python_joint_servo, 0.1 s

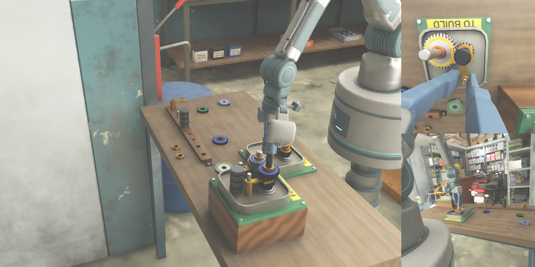R joints -29 39 107 2 33 33, 497 265 876, 1 2 -100, 9 100 2, 16. Torso joints 196. Base. Camera 846 1301 1567, -11 -85 -51, -99 13 0
arm.servo_j([-0.508, 0.678, 1.862, 0.032, 0.582, 0.571])
arm.gripper.move(0.016)
torso.move(0.196)
base.move(0.000, 0.000, 0.000)

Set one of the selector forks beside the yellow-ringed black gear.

arm.servo_j([-0.510, 0.683, 1.866, 0.021, 0.572, 0.581])
arm.gripper.move(0.000)
